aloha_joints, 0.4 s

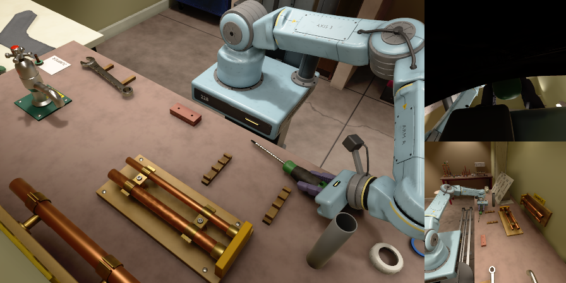R joints 93 -74 117 74 -33 133 -103, 359 372 23, -17 -85 -50, 98 -20 2, 31. Torso joints 449. Camera 783 394 530, -55 -37 -75, -59 81 3
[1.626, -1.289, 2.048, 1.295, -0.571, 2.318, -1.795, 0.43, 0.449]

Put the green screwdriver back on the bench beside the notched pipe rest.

[1.626, -1.297, 2.049, 1.295, -0.559, 2.311, -1.788, 0.26, 0.449]
